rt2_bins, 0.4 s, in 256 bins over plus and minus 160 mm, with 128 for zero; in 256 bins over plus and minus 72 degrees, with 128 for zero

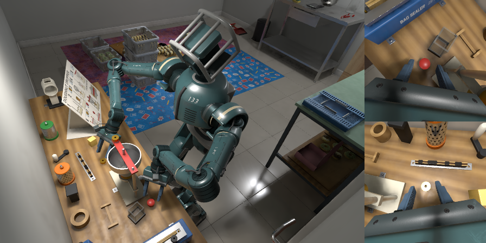R 489 -145 847, 53 23 -82, 41 -91 0, 50. L 389 187 847, 40 31 -86, 61 -79 0, 56. Base. Camera 630 653 1790, -45 -58 -68, -83 55 8

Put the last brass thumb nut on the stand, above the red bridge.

0 134 132 100 128 128 128 138 134 132 99 128 128 128 124 128 128 128
